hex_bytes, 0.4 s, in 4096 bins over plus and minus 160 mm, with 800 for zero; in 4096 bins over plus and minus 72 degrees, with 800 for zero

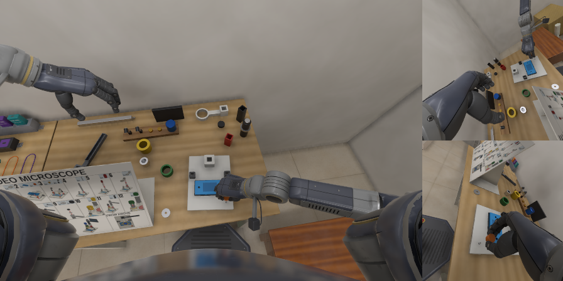R 56 692 156, -1 100 -2, -94 0 34, 13, tips 15 33 124, 23 60 125, 7 61 125, -10 43 56, -22 41 51. L -291 381 302, 0 100 0, -93 0 -36, 69, tips 15 -5 125, 21 -89 126, 4 -89 125, -12 -90 122, -27 -89 109. Base. Head 0 60. Camera 773, 0 87 49, 100 0 0

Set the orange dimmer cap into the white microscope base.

83D7CC93B80E7FE7E5FFF8008008008008008008008008008008008008008008007FC7FF80280080080045C800800800800800800800800800800800800800800800800800800800800
